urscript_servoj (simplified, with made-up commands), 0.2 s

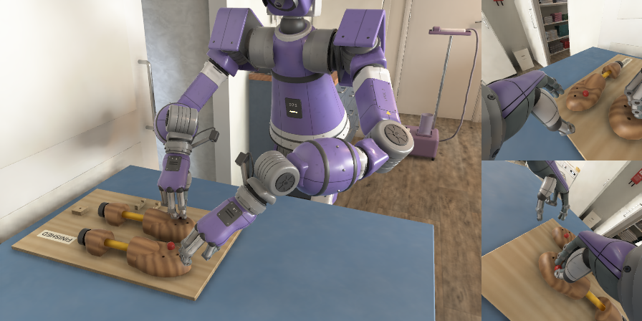R joints 57 29 -38 110 29 -81 25, 524 -96 63, -1 0 -100, 94 33 -1, 8, tips 15 35 124, 24 58 125, 6 58 125, -10 41 61. L joints 78 27 -57 76 62 -49 29, 625 31 67, -8 -44 -90, -96 26 -4, 70, tips 15 -4 124, 24 -89 125, 6 -89 126, -10 -40 66. Torso joints 441. Base. Camera 1166 415 559, -80 -43 -41, -47 88 -1
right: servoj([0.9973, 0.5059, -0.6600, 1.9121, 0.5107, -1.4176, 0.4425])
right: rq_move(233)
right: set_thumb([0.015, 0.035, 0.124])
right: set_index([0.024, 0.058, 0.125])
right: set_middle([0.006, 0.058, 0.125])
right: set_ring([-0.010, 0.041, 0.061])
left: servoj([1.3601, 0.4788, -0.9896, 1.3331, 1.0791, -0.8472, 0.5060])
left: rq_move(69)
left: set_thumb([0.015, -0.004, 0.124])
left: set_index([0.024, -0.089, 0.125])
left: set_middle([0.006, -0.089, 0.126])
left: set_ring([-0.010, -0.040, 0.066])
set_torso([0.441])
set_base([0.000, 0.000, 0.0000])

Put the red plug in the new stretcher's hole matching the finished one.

right: servoj([1.0060, 0.5061, -0.6565, 1.9200, 0.5174, -1.4321, 0.4444])
right: rq_move(245)
right: set_thumb([0.015, 0.037, 0.124])
right: set_index([0.023, 0.056, 0.125])
right: set_middle([0.006, 0.057, 0.125])
left: rq_move(68)
left: set_index([0.024, -0.090, 0.125])
left: set_middle([0.006, -0.090, 0.126])
left: set_ring([-0.010, -0.040, 0.067])
